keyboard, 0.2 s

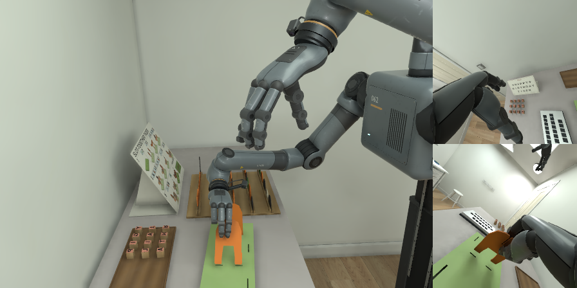R 0 588 851, -4 84 -54, 4 -54 -84, 0, tips 17 41 123, 24 54 125, 6 54 124, -13 37 60. L 89 168 524, 0 100 0, 86 0 52, 96, tips 17 13 122, 29 -106 123, 6 -107 125, -18 -107 121. Base. Camera 701, -2 34 94, 100 4 0

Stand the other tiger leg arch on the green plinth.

R> a1 w1 i1 e3 l3
